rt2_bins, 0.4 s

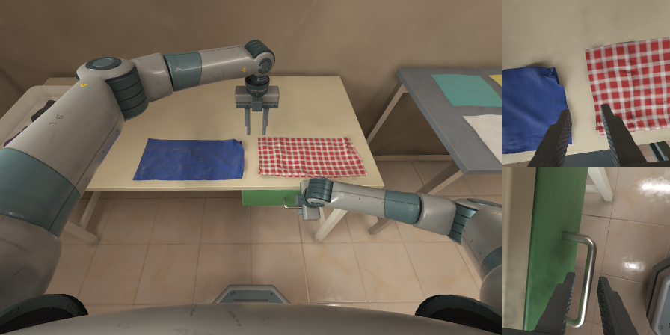R 493 -195 702, 26 0 -97, -97 -1 -26, 33. L 679 -18 941, 0 0 -100, 0 -100 0, 43. Base. Head 0 55. Camera 128 -2 1502, 57 0 -82, 0 -100 0

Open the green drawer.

0 128 128 127 128 128 128 190 128 128 128 128 128 128 170 128 128 128 128 128
